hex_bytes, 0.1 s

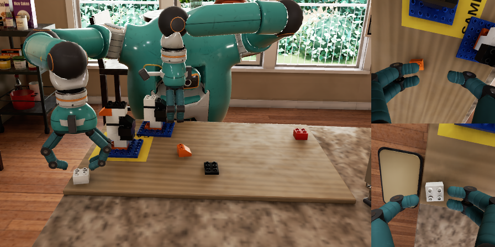R -225 397 716, -1 100 0, 98 1 18, 43, tips 0 -31 129, 12 29 131, -12 29 131. L -27 346 883, 0 100 1, -10 -1 100, 43, tips 0 31 130, 12 -29 131, -12 -29 130. Base. Camera 438, 0 38 93, 100 -1 0

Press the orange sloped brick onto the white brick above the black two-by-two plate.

800800800800800800A868008008008008008008008008007C97928A48037EC7C5A8F800800800800800800800800800800800800
